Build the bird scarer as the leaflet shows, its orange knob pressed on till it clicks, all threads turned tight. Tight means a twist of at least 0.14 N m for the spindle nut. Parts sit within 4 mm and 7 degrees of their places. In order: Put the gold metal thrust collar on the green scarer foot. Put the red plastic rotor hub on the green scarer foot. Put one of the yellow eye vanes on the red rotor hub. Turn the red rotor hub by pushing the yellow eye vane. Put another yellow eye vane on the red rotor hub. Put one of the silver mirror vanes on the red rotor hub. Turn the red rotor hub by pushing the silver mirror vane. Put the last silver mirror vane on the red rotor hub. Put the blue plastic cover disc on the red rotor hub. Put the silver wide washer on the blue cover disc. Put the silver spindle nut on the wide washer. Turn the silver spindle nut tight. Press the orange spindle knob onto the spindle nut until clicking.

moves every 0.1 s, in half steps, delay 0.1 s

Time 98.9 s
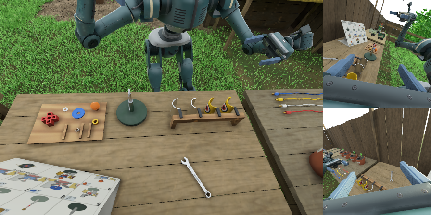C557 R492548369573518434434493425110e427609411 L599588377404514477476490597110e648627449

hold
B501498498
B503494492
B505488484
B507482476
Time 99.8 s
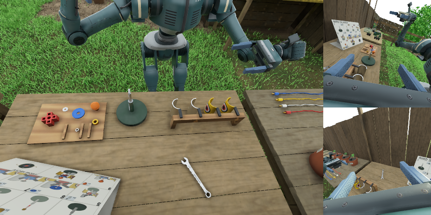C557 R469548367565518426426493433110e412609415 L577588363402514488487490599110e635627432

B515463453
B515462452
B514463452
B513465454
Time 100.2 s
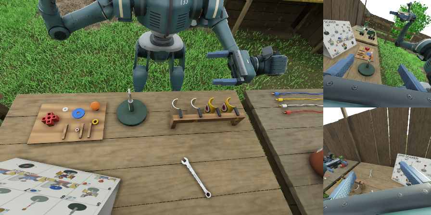C557 R440548367554518418418493444110e390609422 L546588348401514502501490599110e614627408

B513468458
B512472463
B510477469
B507482476
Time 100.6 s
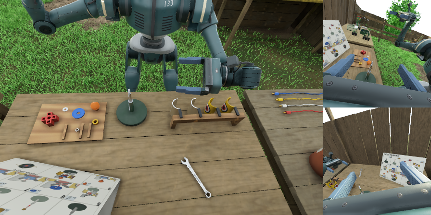C557 R415548370544518412412493454110e372609432 L519588339402514514513490599110e592627390

B505487483
B503493491
hold
hold
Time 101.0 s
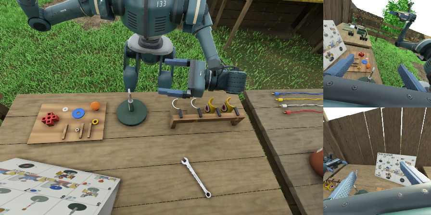C557 R407548373541518410410493458110e365609437 L508588337403514518517490598110e582627383

hold
hold
R501502498500500500460
R506512492503504499460
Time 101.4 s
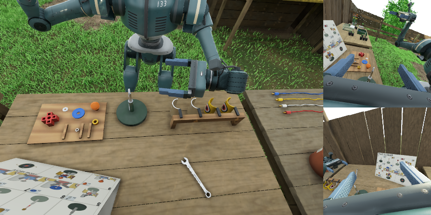C557 R407548373541518410410493458110e365609437 L509588337403514518517490598110e582627383

R512528481508510497460
R522552466515518497460
R531572453520524497460
R537584447522528496461
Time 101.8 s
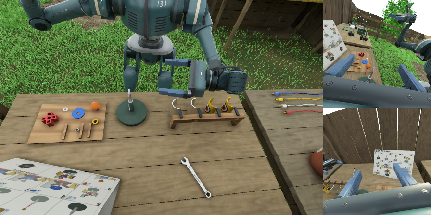C557 R411556367532524409406498466074e364609438 L509588337403514518517490598110e582627383

R538586448523528494500e486456513
R535586451523528494500e496470478
R531584453523528494500e513494437
R534586452523528494500
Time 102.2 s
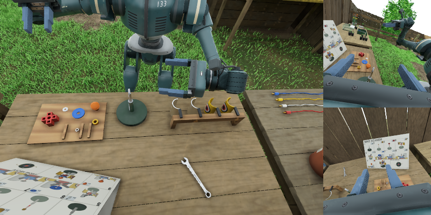C557 R418574356515539409401505486040e363603439 L509588337403514518517490598110e582627383

R535590455525528495500e534518409
R536596458524528497500e544524412
R533598459524530497500e550530418
R531600462525530495500e550534429
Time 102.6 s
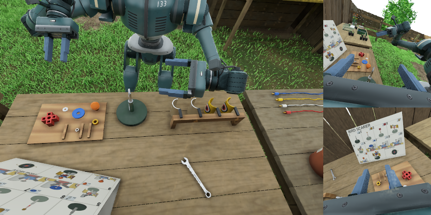C557 R426593347498554416401510508040e369606421 L509588337403514518517490598110e582627383

R530598464525528495500e543520443
R528600467523528494500e533500454
R526600468523530494500e527486458
R526602468525530495500e530482455
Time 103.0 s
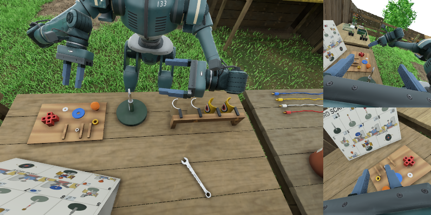C557 R432614339484568428406510531040e379610408 L509588337403514518517490598110e582626383

R527600469525528495500e536482453
R527600469523528494500e540482453
R526600471523530494500e544490455
R526594473522528493500e550508461
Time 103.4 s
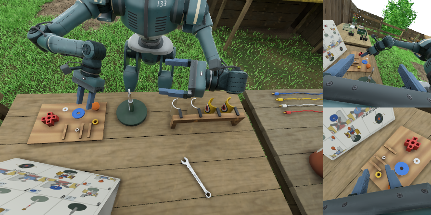C557 R437635332473580447415506553040e386607398 L509588337403514518517490598110e582627383

R524584476521524495500
R518562482515518497500
R513540489510512498500
R507520495
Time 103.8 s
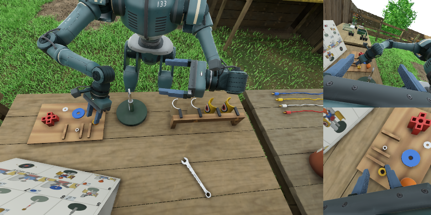C557 R442651327468587463425500566040e397610390 L509588337403514518517490598110e582627383

hold
hold
hold
R500500500501500498500
hold
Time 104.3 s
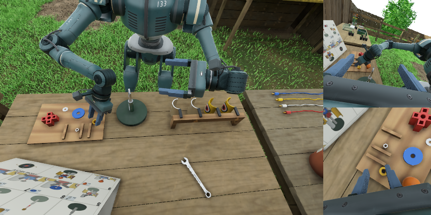C557 R443652327467587464426500567040e399611390 L509588337403514518517490598110e582627383

hold
Re499492497
R501498498e495470493
Re493446487
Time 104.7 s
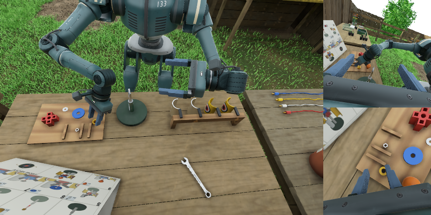C557 R443652327468588465426500567040e398610390 L509588337403514518517490598110e582627383

R498498499e493438487
Re494438490
Re498436490
Re506436489
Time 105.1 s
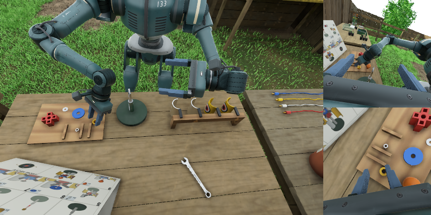C557 R443652327468588464426500567040e397599387 L509588337403514518517490598110e582627383

R501498498498500499500e507436490
Re510438494
Re514438494
Re516446495
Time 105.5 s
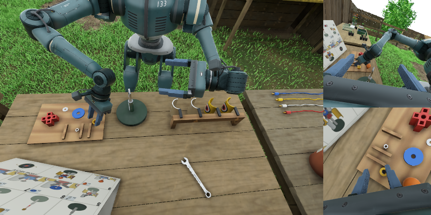C557 R443652327468587464426500567040e398585385 L509588337403514518517490598110e582627383

R500498500
hold
hold
R495510506501498498500
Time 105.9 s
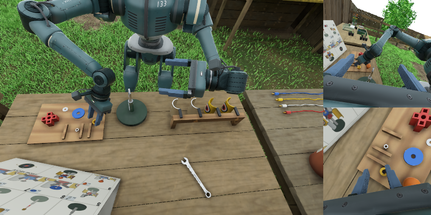C557 R443652327468588464426500567040e400578385 L509588337403514518517490598110e582627383

R490522511501494498500
R488534514503492499500
R488538514502492501500
R493536510
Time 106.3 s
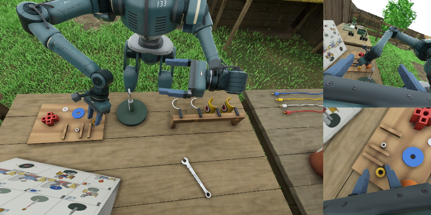C557 R441657329470588464423500564040e398580386 L509588337403514518517490598110e582627383

R496526503500498500500
R500514500
R500504500
hold
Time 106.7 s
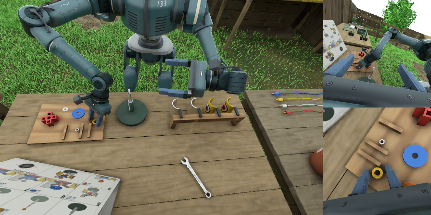C557 R440662330470588463422500563040e397583386 L509588337403514518517490598110e582627383

R500500500500500500460
hold
hold
hold
hold
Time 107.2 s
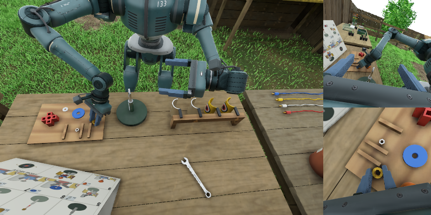C557 R440662330470588463422500563025e397583386 L509588337403514518517490598110e582627383

hold
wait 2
R500484500
R504468502500496500500e495476504
R514452507500486500500
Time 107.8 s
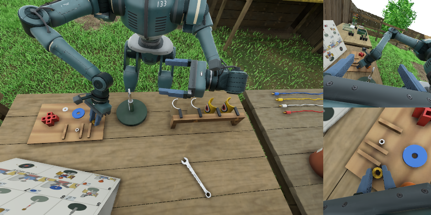C557 R440661330470588463422500563025e397583386 L509588337403514518517490598110e582627383

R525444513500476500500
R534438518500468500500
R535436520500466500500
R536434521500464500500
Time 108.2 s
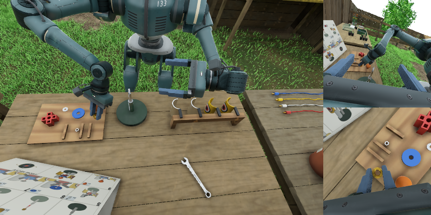C557 R445650332476588459413500549025e395576388 L509588337403514518517490598110e582626383

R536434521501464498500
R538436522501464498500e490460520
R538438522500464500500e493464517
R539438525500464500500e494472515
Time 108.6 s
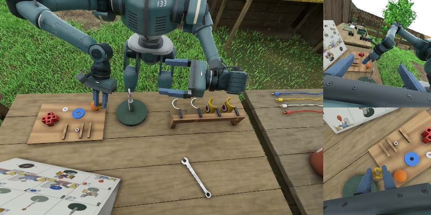C557 R452636337489588454403500525025e392568392 L509588337403514518517490598110e582627383

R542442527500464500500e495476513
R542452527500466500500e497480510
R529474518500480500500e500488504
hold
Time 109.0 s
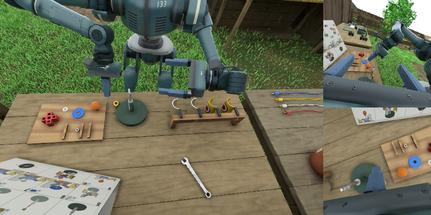C557 R461624343500588453400500499000e391563395 L509588337403514518517490598110e582627383

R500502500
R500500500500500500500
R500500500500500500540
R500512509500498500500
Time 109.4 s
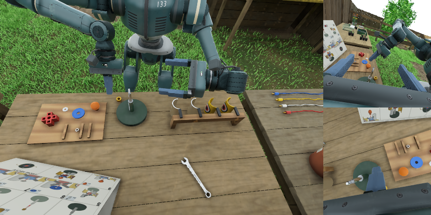C557 R462623344502588453400500496000e391562395 L509588337403514518517490598110e582627383

R497528519500496500500
R496554534500492500500
R495576549500488500500
R492592559502486501500
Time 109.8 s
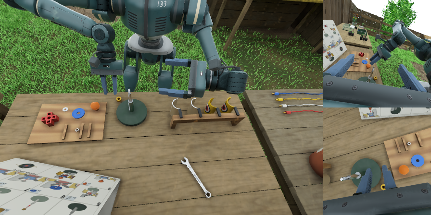C557 R462629347503588452400500493031e389565396 L509588337403514518517490598110e582627383

R490596562502484501500e479546505
R491592561500486500500e482544504
R494582555500486500500e487548504
R496564543502490501500e487538502
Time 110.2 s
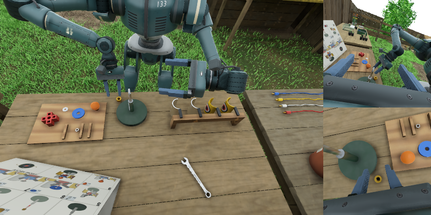C557 R460648360508588453402500482040e385575397 L509588337403514518517490598110e582626383

R497542528502494501500e493526501
R498518512e495512502
R497508505500498500500e496502503
hold
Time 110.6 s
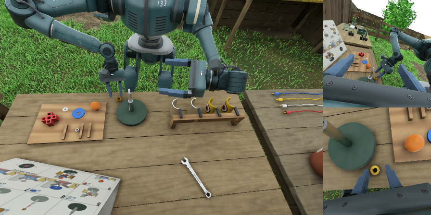C557 R459657366510588454403500477040e383581397 L509588337403514518517490598110e582627383

hold
hold
hold
R506504497500496500500
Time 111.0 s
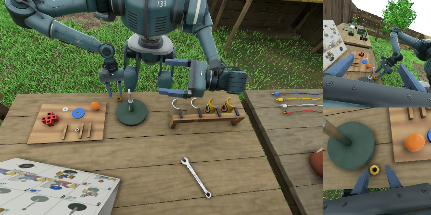C557 R459658366511588454403500477040e383581397 L509588337403514518517490598110e582627383

R512512495500492500500
R514522494500488500500
R514528494500486500500
R509526496
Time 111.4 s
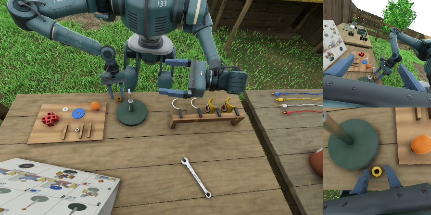C557 R461661365514588455404500470040e384582396 L509588337403514518517490598110e582627383

R503522499500496500500
R500514500
hold
hold
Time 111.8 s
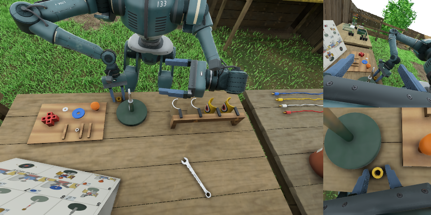C557 R462665365515588456406500467040e385585395 L509588337403514518517490598110e582627383

R500500500500500500460
hold
hold
hold
hold
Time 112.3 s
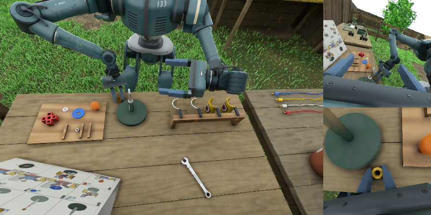C557 R462665365515588456406500467025e385585395 L509588337403514518517490598110e582627383

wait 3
R500488500
R503470499
R508446493e499458502
R514426490e504444500
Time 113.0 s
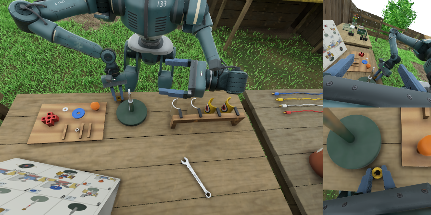C557 R462662365515588456406500467024e385584395 L509588337403514518517490598110e582627383

R521412486500498500500e505440503
R522406484e506442505
R524404483501496498500e511440508
R525402482
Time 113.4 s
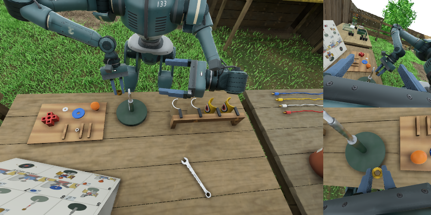C557 R466645362516588456406500466024e386572396 L509588337403514518517490598110e582627383

R529404479500498500500
R533410476500498500500
R539426473498496499500
R539442473
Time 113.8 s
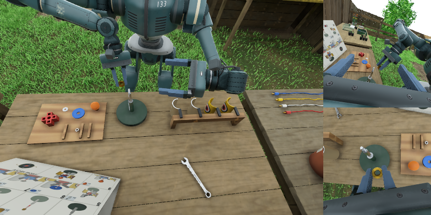C557 R472625358517589457407500464024e390561397 L509588337403514518517490598110e582627383

R531460480e528476490
R518476487e518482496
R508490493
hold
